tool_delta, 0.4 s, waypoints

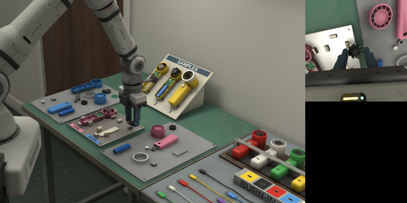R -50 886 1590, 0 100 0, 58 0 -81, 39. Base. Camera 942, 1 45 89, 100 -2 0

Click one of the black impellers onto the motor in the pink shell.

R496400484500500517495 B500500500
